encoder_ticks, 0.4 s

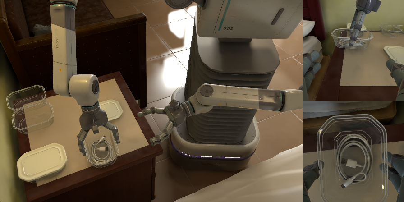R joints 20 107 -46 104 -67 25 -121, 478 -519 611, 28 12 -95, 38 -92 0, 101, tips 0 -62 146, 12 58 147, -12 55 147. L joints 62 0 -96 93 153 32 -18, 401 -354 624, 40 -89 -22, -91 -41 0, 118, tips 0 68 146, 12 -67 146, -12 -67 146. Torso joints 92. Camera 1012 -318 1424, -68 -2 -73, -4 100 1
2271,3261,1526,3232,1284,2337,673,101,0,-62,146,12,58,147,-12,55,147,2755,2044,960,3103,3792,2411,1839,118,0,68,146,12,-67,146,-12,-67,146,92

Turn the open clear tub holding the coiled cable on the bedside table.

2115,3340,1646,3292,1121,2258,1111,86,0,-55,147,12,51,148,-12,49,148,2756,2044,960,3104,3793,2412,1839,118,0,68,145,12,-67,146,-12,-67,146,92
